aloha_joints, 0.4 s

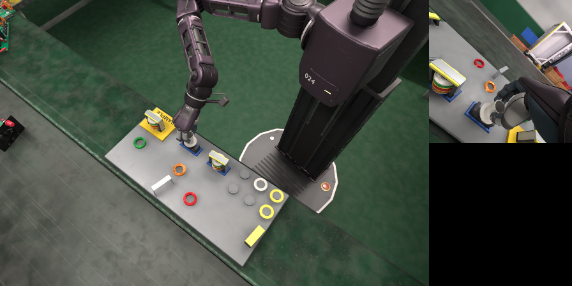R joints 85 67 -106 130 40 -56 67, 439 -190 844, 1 0 -100, 98 21 1, 18, tips 13 24 104, 20 55 105, 5 55 105, -9 35 47, -18 35 43. Torso joints 602. Base. Camera 675 208 1617, -31 -37 -87, -76 65 0
[1.491, 1.176, -1.854, 2.266, 0.695, -0.981, 1.175, 0.23, 0.013, 0.024, 0.104, 0.020, 0.055, 0.105, 0.005, 0.055, 0.105, -0.009, 0.035, 0.047, -0.018, 0.035, 0.043, 0.602, 0.000, 0.000, 0.000]

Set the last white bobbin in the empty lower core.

[1.482, 1.179, -1.855, 2.251, 0.701, -0.955, 1.170, 0.05, 0.014, 0.040, 0.099, 0.019, 0.046, 0.103, 0.005, 0.047, 0.102, -0.008, 0.035, 0.048, -0.018, 0.035, 0.043, 0.602, 0.000, 0.000, 0.000]
